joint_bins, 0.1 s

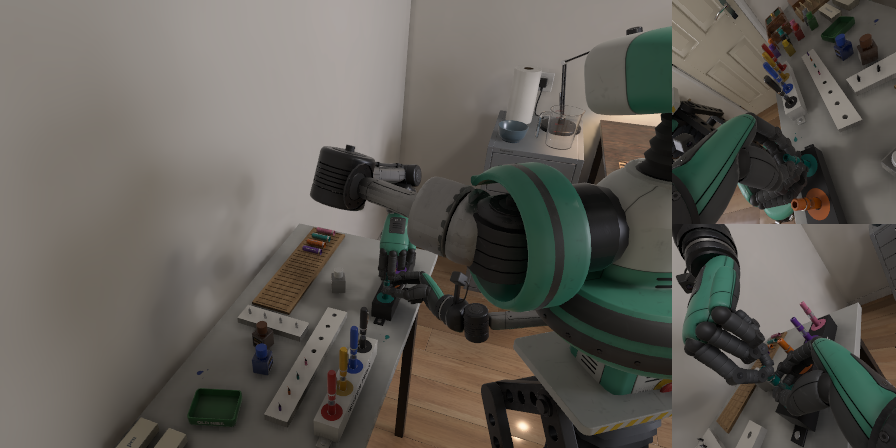R joints 23 1 -78 77 113 48 -4, 409 233 74, 44 87 -21, 89 -45 1, 7, tips 15 35 124, 23 57 125, 5 58 125, -10 43 56, -22 42 51. L joints 93 38 -113 85 106 -101 -159, 414 235 112, -1 -1 -100, 91 -41 -1, 2, tips 16 -38 123, 25 -57 126, 5 -52 124, -10 -43 56, -22 -42 51. Torso joints 293. Base. Camera -469 573 840, 82 -20 -54, -24 -97 0

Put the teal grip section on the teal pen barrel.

128 128 128 128 128 128 128 0 128 128 128 128 128 128 128 128 128 128 128 128 128 128 128 126 131 132 124 136 130 142 15 128 130 128 128 128 128 128 127 128 128 128 128 128 128 128 128 128 128 128
